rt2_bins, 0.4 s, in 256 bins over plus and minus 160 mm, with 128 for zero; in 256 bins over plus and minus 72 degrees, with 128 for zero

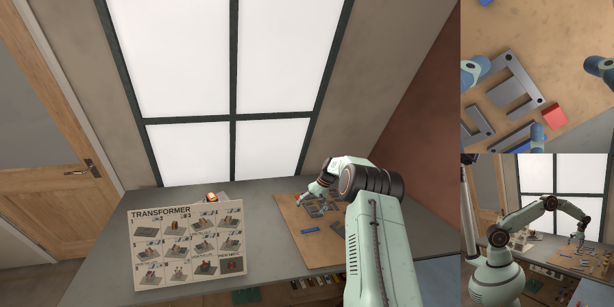R 548 -291 60, -2 21 -98, 84 53 10, 108, tips 0 -62 147, 53 31 147, -54 31 146. Base. Camera 57 198 734, 84 -11 -53, -13 -99 0

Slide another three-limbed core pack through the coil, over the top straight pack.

0 129 127 110 128 128 128 65 128 130 128 126 127 128 131 127 128 128 128 128
